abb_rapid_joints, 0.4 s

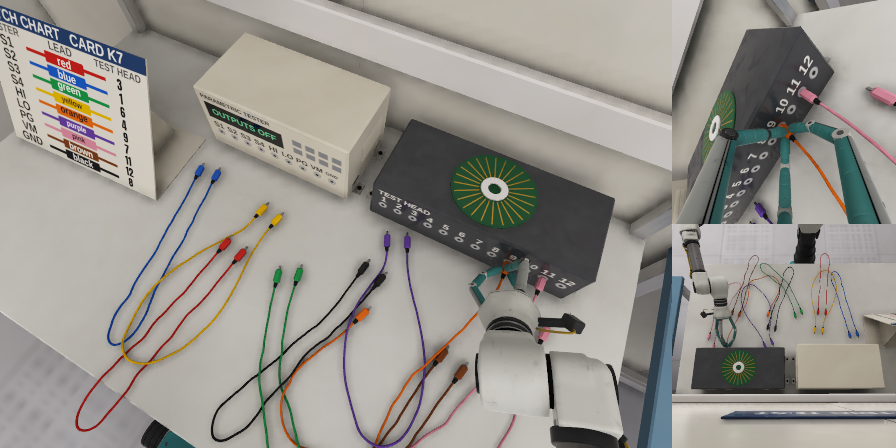R joints 118 73 -120 91 -108 32 30, 744 -455 61, 79 -1 -62, -62 1 -79, 7, tips 0 -2 196, 11 8 199, -11 9 199. Torso joints 263. Base. Camera 386 -288 724, 40 21 -89, 47 -88 0
MoveAbsJ [117.8,73.5,-119.6,90.5,-108.3,32.4,30.4], vmax, fine, tool0;
g_MoveTo 6.7;
Set_thumb [0.0,-1.6,195.8];
Set_index [11.0,8.0,199.2];
Set_middle [-11.1,8.5,199.4];
Set_torso [263.0];
Set_base [0.0,0.0,0.0];

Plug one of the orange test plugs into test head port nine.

MoveAbsJ [119.8,76.4,-118.5,94.1,-108.8,35.4,30.0], vmax, fine, tool0;
g_MoveTo 12.4;
Set_thumb [0.0,-5.6,196.8];
Set_index [13.0,9.0,199.3];
Set_middle [-14.1,9.3,199.4];
Set_base [0.0,0.1,0.0];
